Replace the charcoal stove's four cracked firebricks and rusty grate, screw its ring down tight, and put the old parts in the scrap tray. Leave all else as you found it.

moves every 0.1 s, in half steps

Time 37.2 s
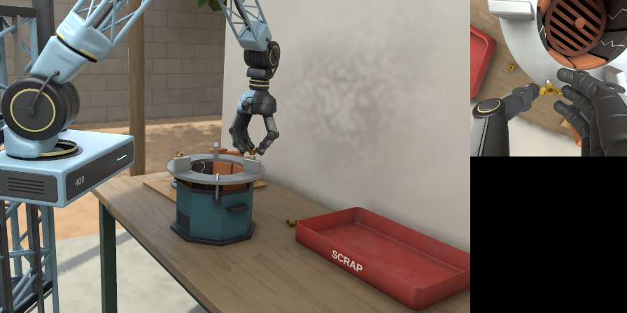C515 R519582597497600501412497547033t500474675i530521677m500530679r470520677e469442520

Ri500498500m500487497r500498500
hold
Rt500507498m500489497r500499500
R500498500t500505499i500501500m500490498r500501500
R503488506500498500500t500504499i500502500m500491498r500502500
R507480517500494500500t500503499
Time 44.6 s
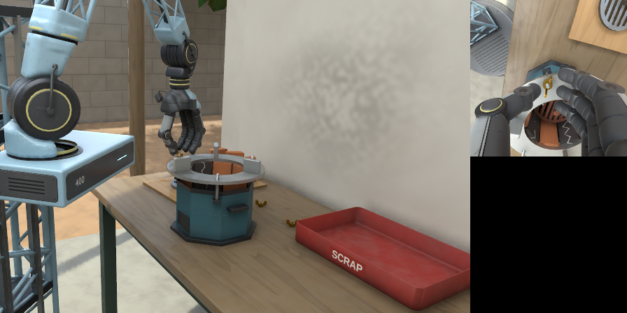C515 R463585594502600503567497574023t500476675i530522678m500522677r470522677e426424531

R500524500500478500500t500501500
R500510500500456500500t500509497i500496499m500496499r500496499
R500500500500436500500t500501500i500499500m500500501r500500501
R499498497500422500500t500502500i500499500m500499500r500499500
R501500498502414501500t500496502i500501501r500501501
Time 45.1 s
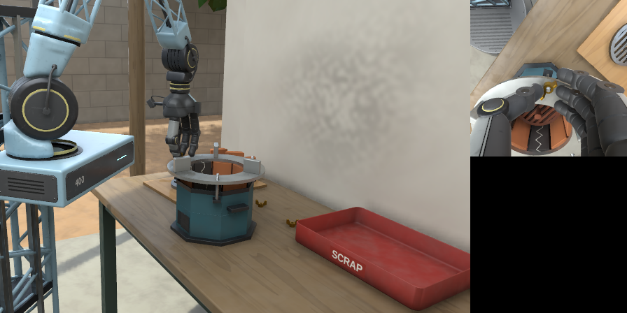C515 R463587594501600503522497598019t500479675i530521678m500522678r470521678e431425531

R500500500502412501500t500497501m500499500r500499500
R500500500500410500500
R500500500500410500500i500499500
R502500501500408500500
R500500500502404501500
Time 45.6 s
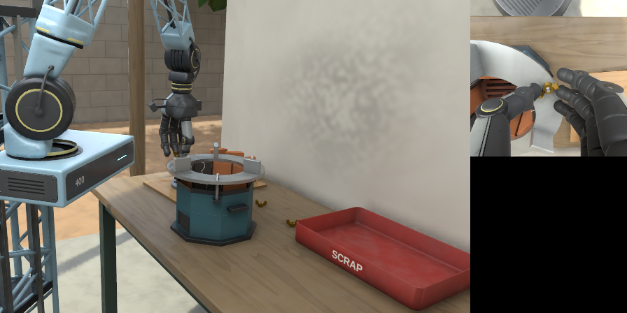C515 R463587594498600503442497582021t500477676i530521678m500521678r470521678e438427526

R500500500502410501500t500497500i500503500m500502500r500503500
R500498500500428500500t500493500i500506500m500506500r500506500
R500498500500452500500t500488500i500509500m500511500r500510500
R500500500500476500500t500487500i500508500m500512500
R500500500t500492500m500506500
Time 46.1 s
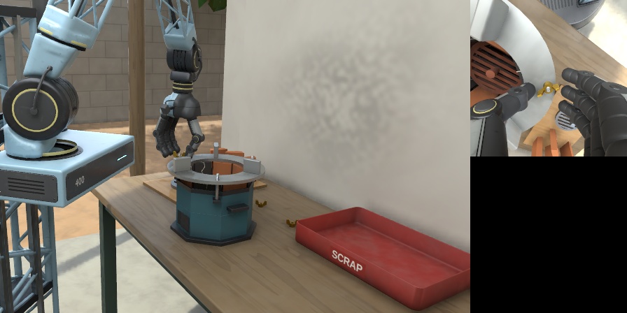C515 R463587594497600502411496546044t500465676i530530678m500532678r470530678e444429523

Rt500499500m500501500
Rr500501500
R498500499t500503500
R489498503
R482496513
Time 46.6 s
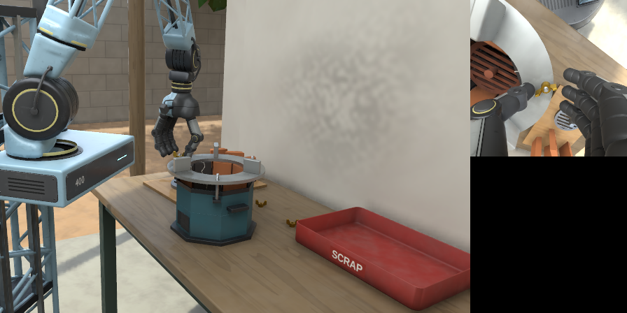C515 R461587595497600502412496546043t500465676i530531678m500532678r470531678e443428523

R489496528
R497498539
R490500540t500503499
R476498532t500503499
R465498518t500504499
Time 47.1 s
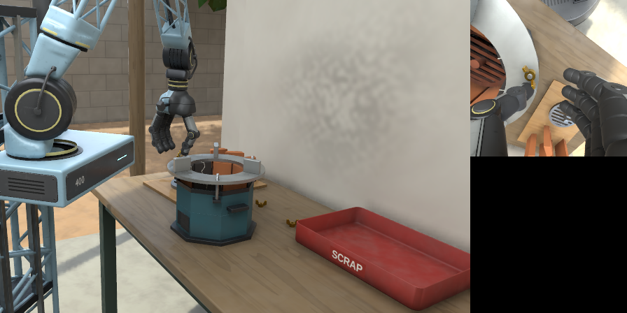C515 R458586603497600501412497547044t500464676i530531678m500532678r470531678e445430528

R463498505
R463500489t500504499
R468500476t500504499
R481500464t500504499
R495500459
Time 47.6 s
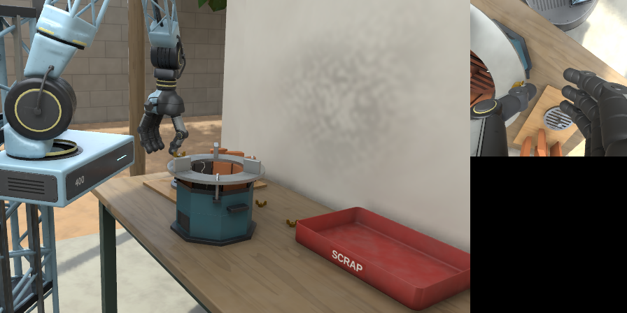C515 R450586598497600502411497546039t500469675i530531678m500532678r470531678e439427527

R512500461
R524500468t500499501
R537500479t500497501e504500489
R541500492t500495501
R539500512500500500500t500493502
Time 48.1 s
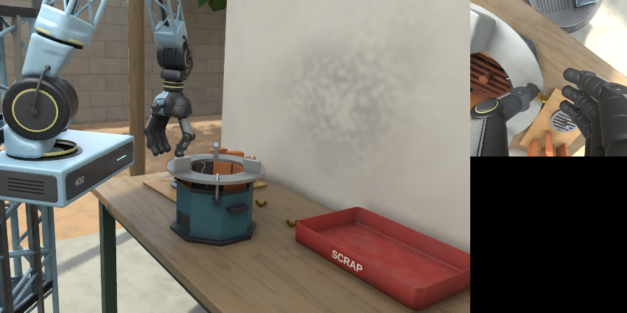C515 R457586593497600502412496546038t500471675i530531678m500532678r470531678e438427523

R531500526t500493502
R521500537t500494501
R506500540t500496501
R491498538t500498500
R476498532
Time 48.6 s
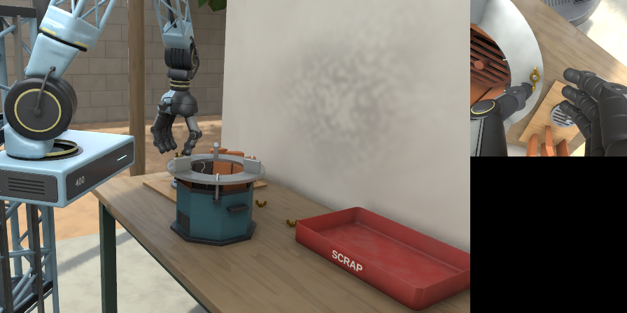C515 R459586602497600501412496546047t500462677i530531678m500532678r470531678e444429527

R464500519t500502499
R461500504t500504499
R464498487t500505499
R469498474t500506499
R480500462t500506499
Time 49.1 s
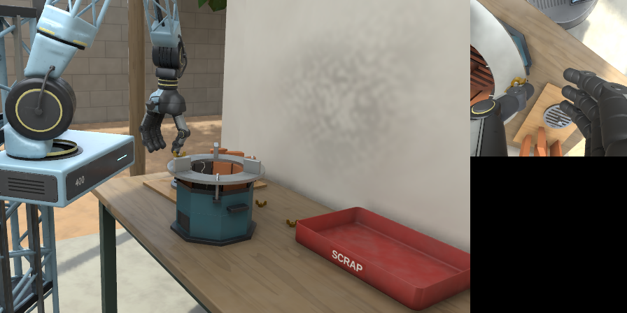C515 R451586600497600502411497546043t500466676i530531678m500532678r470531678e439428528

R495500459
R512500461
R525500466
R537500479t500498501
R541500495t500496501
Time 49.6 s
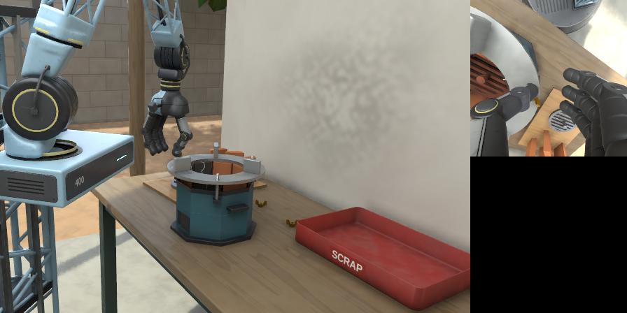C515 R455586593497600502411496546037t500471675i530531678m500532678r470531678e437426523

R539500512t500495502
R532500524t500494502
R520500534t500494501
R506500540
R490500540t500498500
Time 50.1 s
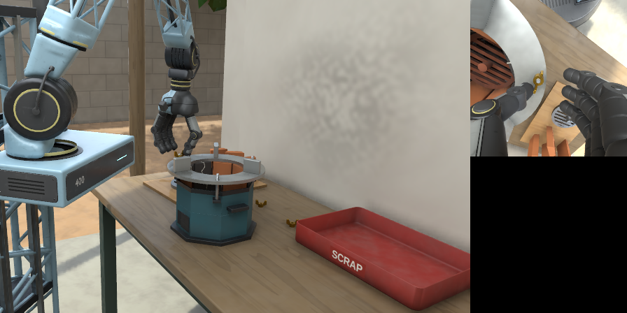C515 R460586600497600502412496547045t500463677i530531678m500532678r470531678e444429525

R476498532
R465498518t500502500
R462500502t500503499
R464500487t500504499
R469500474t500502499i500503500m500503500r500503500
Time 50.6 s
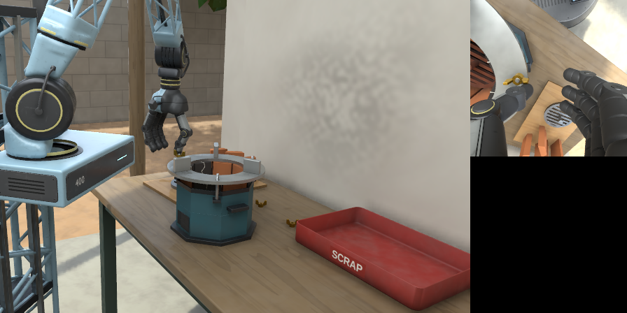C515 R452586602497600502411497546045t500463676i530531678m500532678r470531678e441428528

R480498462t500501499
R496500457
R515500460
R527500467t500497500
R537500482t500496501
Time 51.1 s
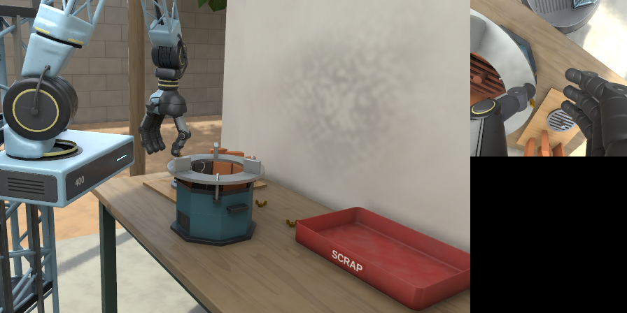C515 R453585593497600502411496546045t500467675i530534678m500535678r470534678e436426523

R540502490t500495501
R537502491t500495501
R528502490t500498501
R526504503t500500501
R523508517t500501500
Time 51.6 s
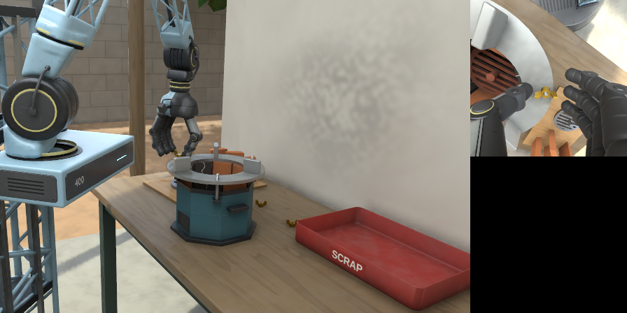C515 R462586593497600502411496546049t500462676i530534678m500535678r470534678e441427522

R515506515
hold
hold
hold
R500500500500498500500t500501500i500499500m500499500r500499500
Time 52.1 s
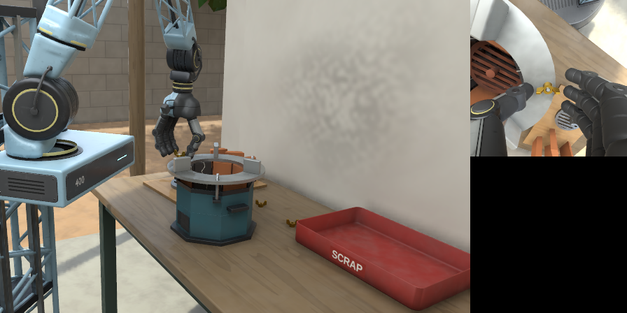C515 R463587594497600502411496546048t500463676i530534678m500535678r470534678e443428523

R501502498500496500500t500504500i500496500m500496500r500496500
Rt500505500i500495500m500492500r500495500
R501500498500498500500t500505500i500495500m500495500r500495500
R500498500t500505500i500495500m500495500r500495500
Rt500505500i500495500m500496500r500495500
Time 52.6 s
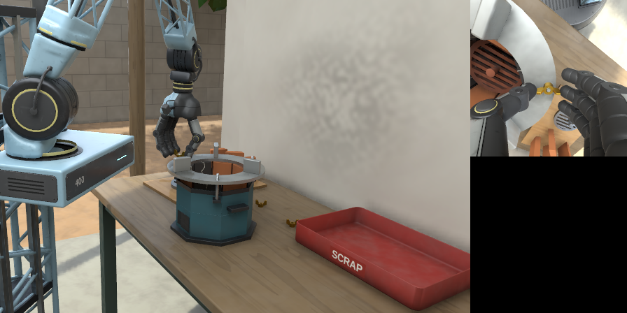C515 R463587594497600502410496544036t500469676i530528678m500528678r470528678e444429523

Rt500501500i500499500m500499500r500499500
Rt500504499i500499499m500498499r500499499
Rt500508497i500497499m500495498r500498499
R500498500t500511497i500496499m500493498r500496499
R500490500
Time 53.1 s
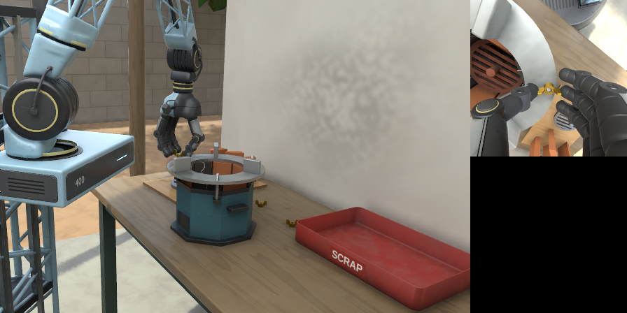C515 R463587594497600501410496544033t500472675i530524677m500529678r470524677e444429523

R498480499t500510497i500496499m500491498r500496499
R498476499m500489497r500497499
R500478500i500497499r500497499
R500486500t500509498r500498500
Ri500499500
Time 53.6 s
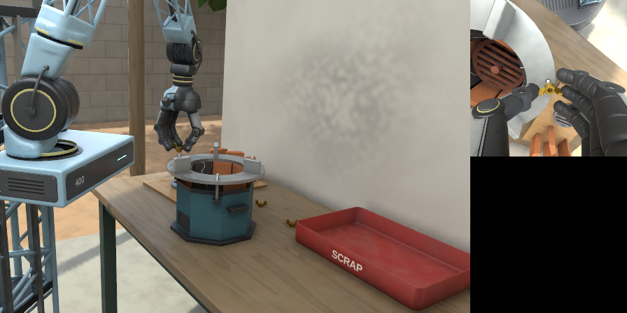C515 R463582594497600502410496544033t500473675i530520676m500530678r470520676e439427520

Rm500488497
hold
R499498502
R492488511t500507498m500489498
R481484526m500490498
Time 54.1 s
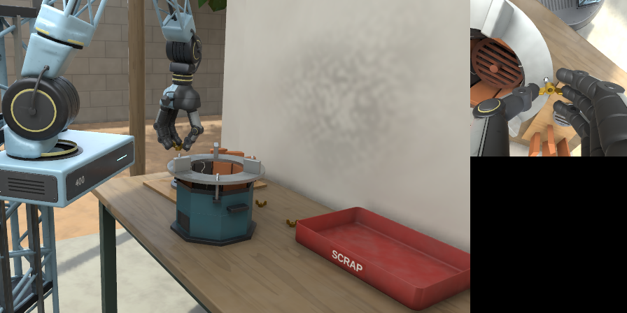C515 R462581595497600502410496544033t500474675i530520676m500530679r470520676e439426520

R462502545t500506498r500501500
R448528558t500505499i500501501
R448554558
R453568549502500501500t500504499m500488497
R457578541m500490498r500501501
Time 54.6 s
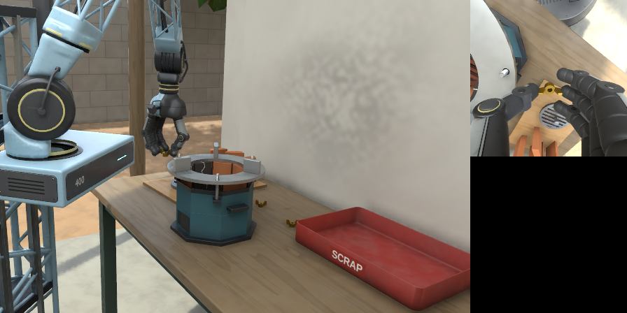C515 R451590608496600501410496544033t500473676i530521677m500530679r470521677e446432534

R461586534t500504499i500501500m500491498
R467594528m500492498
R475600521t500503499r500501500
R481606515500500500500
R485606510
